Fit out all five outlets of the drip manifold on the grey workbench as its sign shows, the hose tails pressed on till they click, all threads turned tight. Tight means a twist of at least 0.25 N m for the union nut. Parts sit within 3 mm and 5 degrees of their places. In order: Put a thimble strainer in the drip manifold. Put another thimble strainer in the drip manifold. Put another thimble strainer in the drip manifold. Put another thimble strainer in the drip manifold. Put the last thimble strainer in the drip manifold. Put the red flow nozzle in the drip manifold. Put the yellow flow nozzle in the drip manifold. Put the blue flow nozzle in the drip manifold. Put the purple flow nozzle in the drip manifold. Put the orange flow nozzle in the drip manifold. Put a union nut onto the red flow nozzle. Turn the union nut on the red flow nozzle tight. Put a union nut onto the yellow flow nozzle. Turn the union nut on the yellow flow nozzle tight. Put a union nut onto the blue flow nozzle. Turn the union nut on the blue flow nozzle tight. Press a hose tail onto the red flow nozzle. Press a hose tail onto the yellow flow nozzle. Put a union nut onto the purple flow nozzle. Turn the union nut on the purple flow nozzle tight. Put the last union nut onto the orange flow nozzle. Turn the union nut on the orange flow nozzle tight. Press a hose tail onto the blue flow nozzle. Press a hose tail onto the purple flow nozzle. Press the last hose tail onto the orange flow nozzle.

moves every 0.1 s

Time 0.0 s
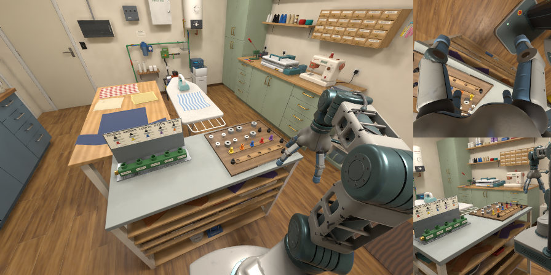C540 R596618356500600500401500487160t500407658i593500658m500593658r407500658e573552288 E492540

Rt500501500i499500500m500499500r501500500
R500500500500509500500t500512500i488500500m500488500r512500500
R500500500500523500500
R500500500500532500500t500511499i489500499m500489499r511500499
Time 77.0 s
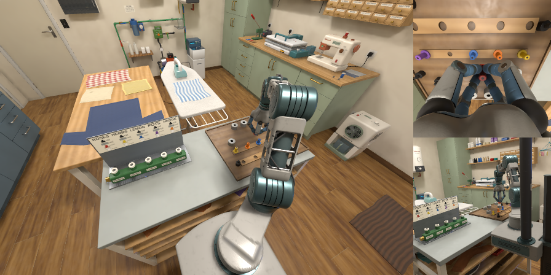C546 R567647406500600501407500536011t500486657i515500657m500516657r486500657e555558338 E477546

R447493482
R446493482
R446493483
R446492483
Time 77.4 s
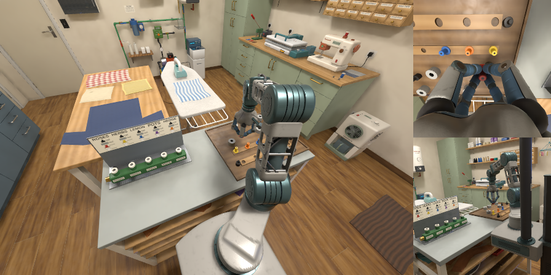C546 R548644399500600501407500536011t500486657i515500657m500516657r486500657e547553330 E477546

R446492482
R446493482
R447493482
R447493482
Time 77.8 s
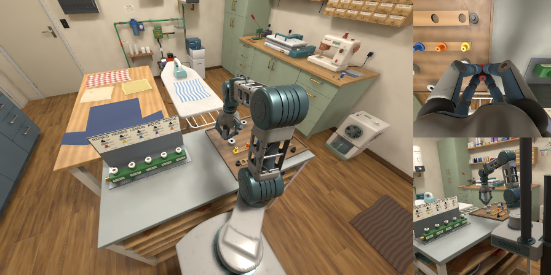C546 R522640391500600501407500536011t500486657i515500657m500516657r486500657e539551324 E477546

R446493482
R446493483
R446493483
R446494482
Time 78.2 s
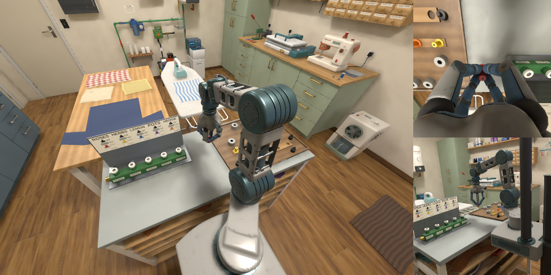C546 R500637384500600500407500536011t500486657i515500657m500516657r486500657e531551322 E477546

R446496482
R446497482
R446498482
R446498482e476502507
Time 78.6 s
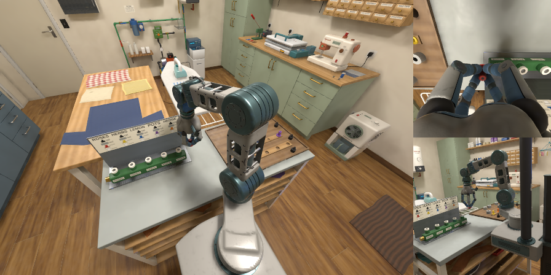C546 R480636377500600500407500536011t500486657i515500657m500516657r486500657e522551323 E477546

R446499482
R447500483
R446500482
R445500482
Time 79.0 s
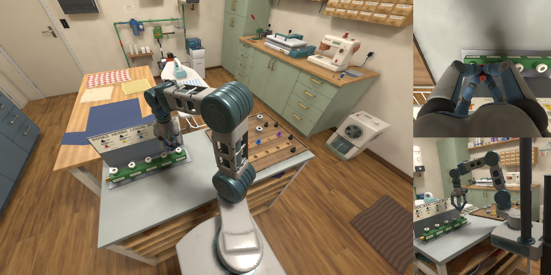C546 R455636369500600500407500536011t500486657i515500657m500516657r486500657e509552325 E477546

R446500482
R446500483
R446500483
R446500482
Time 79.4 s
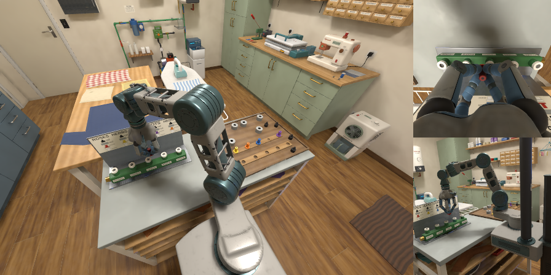C546 R432636361500600500407500536011t500486657i515500657m500516657r486500657e493555326 E477546

R446500482
R446499482
R446500482
R448500482
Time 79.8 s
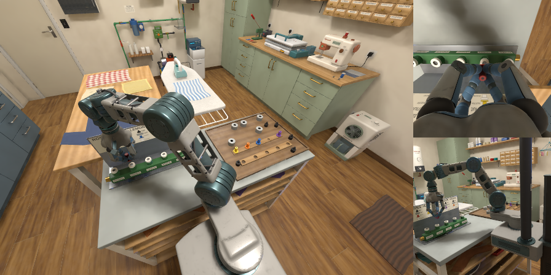C546 R409636354500600500407500536011t500486657i515500657m500516657r486500657e474560325 E477546

R455500485
R464500488
R475500492
R485500495
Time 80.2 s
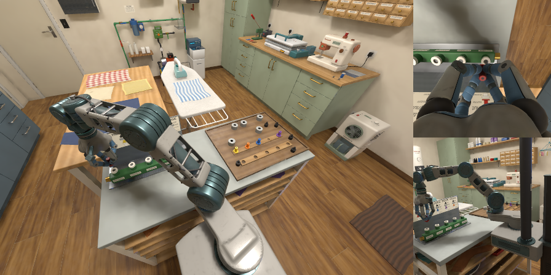C546 R393636349500600500407500536011t500486657i515500657m500516657r486500657e461566323 E477546

R493500498
hold
hold
R500499500
hold
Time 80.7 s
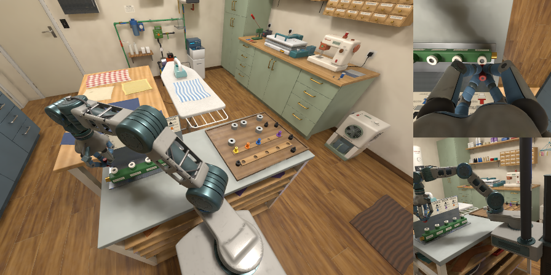C546 R391636348500600500407500536011t500486657i515500657m500516657r486500657e459567323 E477546

hold
R500500500
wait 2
R500508501
R500516501
R501524501
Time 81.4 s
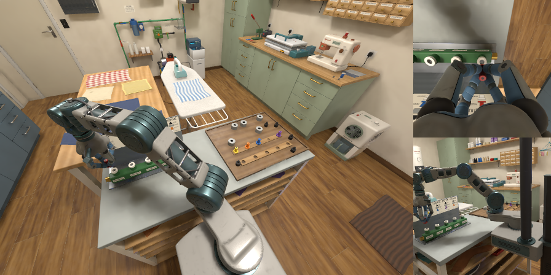C546 R391639348500600500407500536011t500486657i515500657m500516657r486500657e459567323 E477546

R501526501
R501521501
R500514500
R499508500
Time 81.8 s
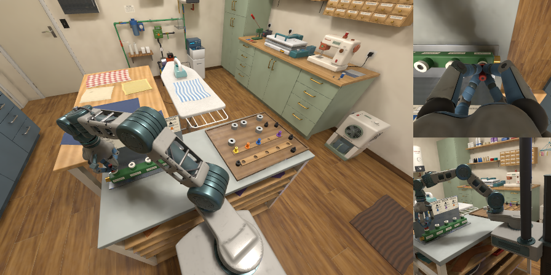C546 R391647349500600500407500536011t500486657i515500657m500516657r486500657e458569324 E477546

R500505500
hold
hold
Rt500507497i488499494m500489494r512499494
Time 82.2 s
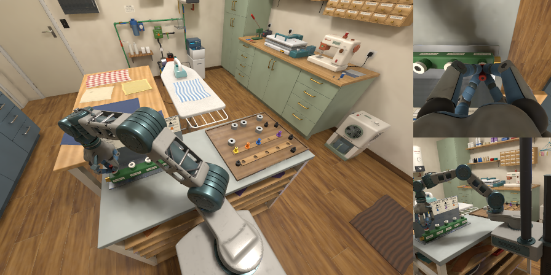C546 R391649349500600500407500536011t500486657i515500657m500516657r486500657e458569324 E477546

Rt500502499i496500498m500496498r504500498
Rt500499500i501500500m500501500r499500500
R500498500t500497500i503500500m500503500r497500500
R500490500t500495500i505500500m500505500r495500500
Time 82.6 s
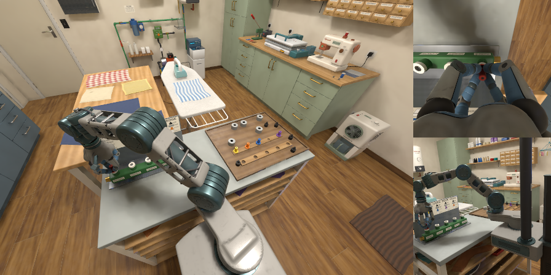C546 R391649349500600500407500536014t500484658i517500658m500518657r484500658e458569324 E477546

R503481500t500498500i501500500m500502500r498500500
R514475503t500493500i506500500m500507500r493500500
R528476508m500504500
R542485513m500504500
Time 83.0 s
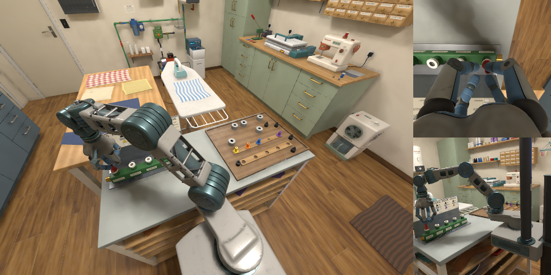C546 R395641349499600500407499536024t500479657i521500658m500522657r479500658e464564324 E477546

R550495515e544483507
R554500515t500499500
R555501515
R554501515
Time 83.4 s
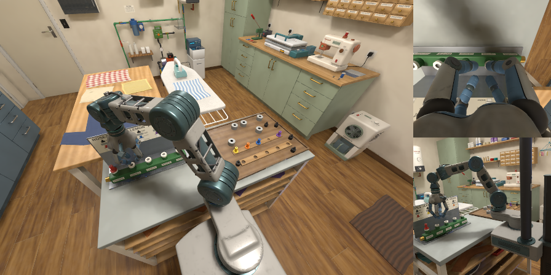C546 R418639356499600501407499536030t500476657i524500658m500524657r476500658e483557326 E477546

R553501515
R553501515
R554501515
R554501515
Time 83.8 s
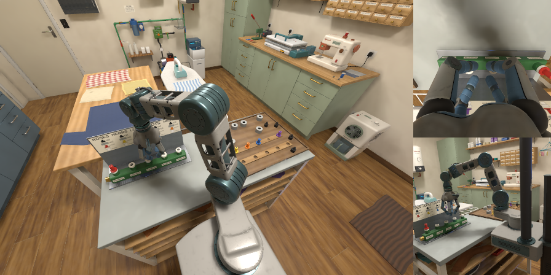C546 R441639362499600500407499536030t500475657i524500658m500525657r476500658e500553326 E477546

R553501515
R553501515
R553501515
R554502515
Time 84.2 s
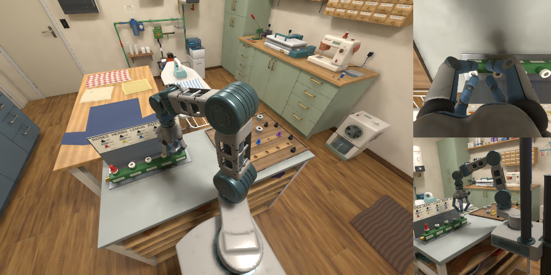C546 R463640368499600500407499536030t500475657i524500658m500525657r476500658e515551324 E477546

R554503515
R553504515
R553505515
R553506516
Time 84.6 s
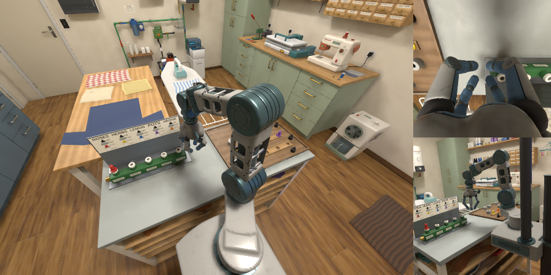C546 R486642375499600500407499536030t500475657i524500658m500525657r476500658e527550321 E477546

R553507516
R553509515e522501501
R552511514
R553511515
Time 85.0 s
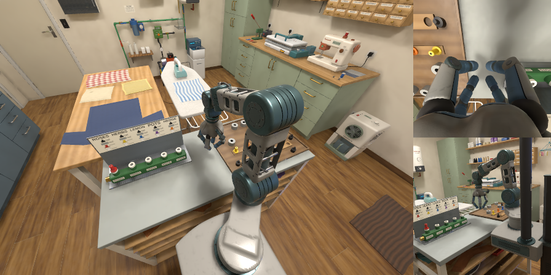C546 R508645381499600500407499536030t500475657i524500658m500525657r476500658e536551321 E477546

R552511515
R552511515
R551510514
R544509513
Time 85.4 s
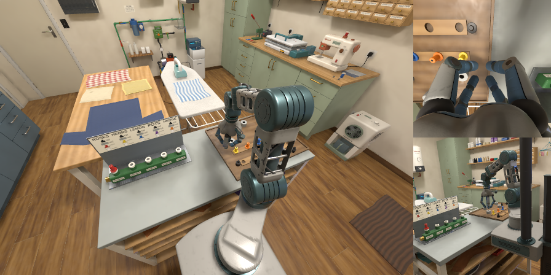C546 R530650387499600500407499536030t500475657i524500658m500525657r476500658e542551324 E477546

R535507510
R524505507
R515503504
R507501502
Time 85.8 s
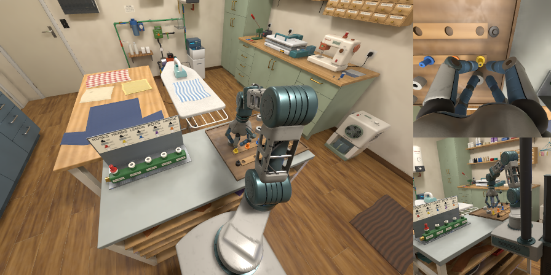C546 R541652390499600500407499536030t500475657i524500658m500525657r476500658e546552327 E477546

hold
R500500500
hold
R500500500
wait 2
R500511500
